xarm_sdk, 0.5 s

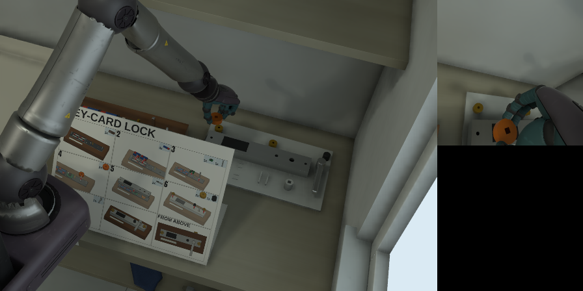R 605 -157 935, 0 0 -100, 94 -33 -1, 29, tips 16 25 124, 23 69 125, 6 68 125, -10 43 56, -22 42 51. Base. Camera -358 -563 1938, 63 26 -73, 46 -88 9
arm.set_servo_cartesian([605.0, -156.6, 935.2, -179.7, -0.1, 70.6])
arm.set_gripper_position(258)
arm.move_thumb(15.6, 24.6, 124.1)
arm.move_index(23.2, 68.9, 125.5)
arm.move_middle(6.0, 68.5, 125.4)
arm.move_ring(-10.4, 43.1, 55.7)
arm.move_little(-22.0, 42.1, 51.0)
base.move(0.0, 0.0, 0.0)

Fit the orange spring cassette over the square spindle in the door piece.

arm.set_servo_cartesian([548.4, -27.8, 981.5, -180.0, 0.4, 58.2])
arm.set_gripper_position(127)
arm.move_thumb(16.6, 40.8, 120.0)
arm.move_index(22.3, 61.5, 123.9)
arm.move_middle(5.9, 59.5, 122.6)
arm.move_ring(-10.6, 42.8, 55.7)
arm.move_little(-21.3, 41.2, 51.6)
base.move(-0.1, 0.0, 0.0)
